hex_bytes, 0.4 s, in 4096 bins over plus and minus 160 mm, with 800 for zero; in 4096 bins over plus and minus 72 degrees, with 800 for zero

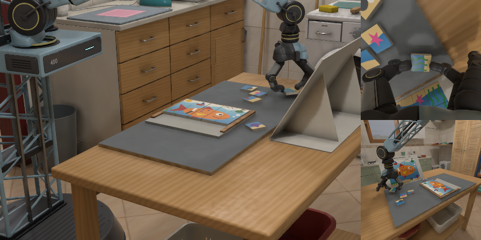R 368 629 1978, 3 100 0, 97 -3 25, 39, tips 0 -33 158, 30 116 164, 0 30 160, -30 117 163. Camera 667, -1 35 94, 100 3 0

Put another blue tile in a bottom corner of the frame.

77957172F80F7F89ADD6C8008008008008008008008008008007EB803
